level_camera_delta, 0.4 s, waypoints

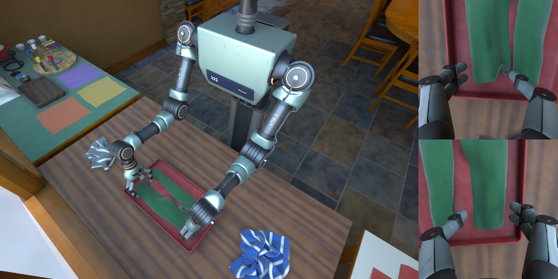R -308 894 427, 16 97 -19, -62 -5 -78, 75, tips 0 -47 146, 12 45 147, -12 46 146. L -72 894 254, -22 97 11, 62 5 78, 75, tips 0 47 146, 12 -46 147, -12 -45 147. Base. Camera 1724, 0 78 62, 100 0 0

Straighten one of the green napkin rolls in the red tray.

R499522500500500500498t500501500i500500500m500499500 L499521502500500500498t500499500i500500500m500501500 B500500500
